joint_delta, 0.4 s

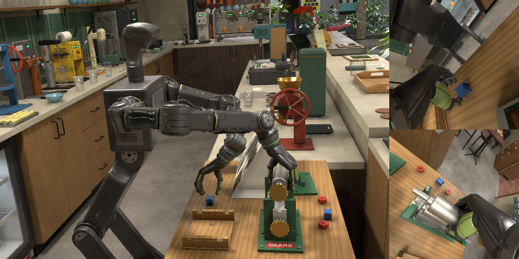R joints 102 46 -111 89 -98 62 -132, 558 -255 175, -26 0 -97, 97 -3 -26, 33, tips 15 24 124, 20 71 125, 4 71 125, -12 72 122, -28 88 109. L joints 74 9 -100 89 114 -75 -114, 294 -64 53, -1 -24 -97, 100 -3 -1, 41, tips 15 -19 124, 21 -74 125, 4 -75 125, -12 -75 122, -27 -77 109. Torso joints 451. Base. Camera 556 -1584 767, -19 94 -28, 98 17 -7

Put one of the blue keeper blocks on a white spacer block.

R497499503493506495479485t501533488i500478493m501489496r501493498l500500500 L501501500503500500502501t500500500m500500500r500500500l500500500 B500500500
